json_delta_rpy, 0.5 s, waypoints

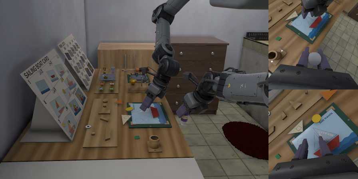R 301 -175 54, 42 -15 -89, -48 -88 -8, 36. L 171 -22 96, 28 -57 -77, -90 -44 0, 29. Base. Camera 423 813 508, -7 -93 -35, -100 6 2

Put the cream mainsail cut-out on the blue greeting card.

{"right": {"position": {"x": 34.2, "y": 17.8, "z": -0.8}, "rotation": {"roll": 2.6, "pitch": 2.0, "yaw": 42.0}}, "left": {"position": {"x": -0.2, "y": -0.2, "z": 0.3}, "rotation": {"roll": 0.0, "pitch": 0.1, "yaw": 0.0}, "grip": 0.17}, "base": {"forward": 0.0, "left": -0.1, "turn_left": 0.0}}
